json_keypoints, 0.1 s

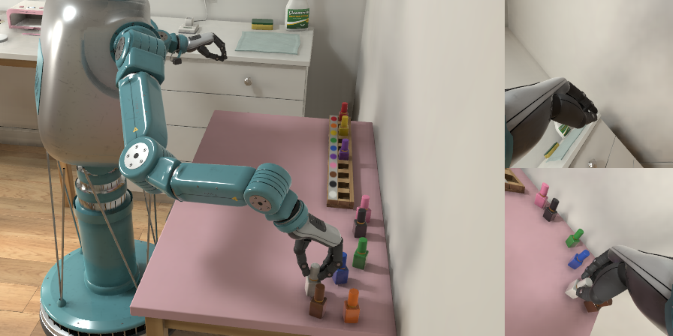R 326 -747 818, 0 0 -100, 96 -28 0, 14, tips 15 28 124, 21 59 125, 4 54 126. L 476 337 854, 71 1 -71, -71 -1 -71, 0, tips 14 -43 124, 21 -53 125, 4 -49 125. Base. Camera -112 -1529 1560, 31 81 -51, 94 -34 3
{"right": {"points": [326.4, -746.8, 938.1, 309.5, -742.2, 818.2, 342.2, -751.7, 818.0], "thumb": [15.5, 27.7, 124.4], "index": [21.2, 59.0, 125.1], "middle": [4.1, 54.3, 125.9]}, "left": {"points": [391.1, 336.1, 938.7, 468.9, 337.0, 846.8, 483.0, 337.2, 861.0], "thumb": [14.1, -42.9, 123.6], "index": [21.1, -52.7, 125.0], "middle": [4.0, -49.4, 124.9]}, "base": [0.0, 0.0, 0.000]}

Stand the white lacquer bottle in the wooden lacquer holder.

{"right": {"points": [327.7, -744.1, 956.7, 317.6, -741.5, 836.7, 336.8, -747.1, 836.6], "thumb": [15.4, 37.4, 122.3], "index": [21.2, 54.8, 124.0], "middle": [4.1, 52.7, 124.8]}, "left": {"points": [391.0, 336.2, 938.8, 468.8, 337.1, 846.9, 483.0, 337.3, 861.0], "thumb": [13.2, -45.1, 122.7], "index": [20.6, -50.9, 124.3], "middle": [4.2, -48.8, 125.2]}, "base": [-0.1, -0.1, 0.000]}
